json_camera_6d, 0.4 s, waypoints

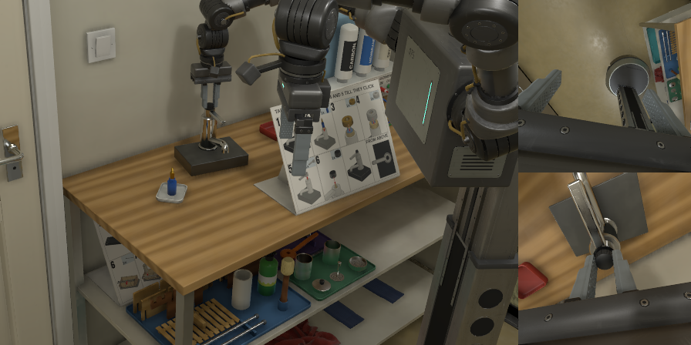R -145 -205 2119, -7 86 50, -93 12 -35, 22. L 52 -37 1119, -8 86 50, -12 -50 86, 110. Base. Camera 1890, 8 -87 -50
{"right": {"position": [-0.145, -0.205, 2.119], "rotation": [0.365, 0.488, -0.793, -0.928, 0.124, -0.351], "gripper": 0.022}, "left": {"position": [0.052, -0.037, 1.119], "rotation": [-0.990, -0.003, -0.144, -0.123, -0.502, 0.856], "gripper": 0.110}, "base": [0.000, 0.000, 0.000]}

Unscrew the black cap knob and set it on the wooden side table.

{"right": {"position": [-0.145, -0.206, 2.120], "rotation": [0.950, 0.214, -0.228, -0.304, 0.456, -0.837], "gripper": 0.000}, "left": {"position": [0.052, -0.038, 1.119], "rotation": [-0.990, -0.003, -0.144, -0.123, -0.503, 0.856], "gripper": 0.110}, "base": [0.000, 0.000, 0.000]}
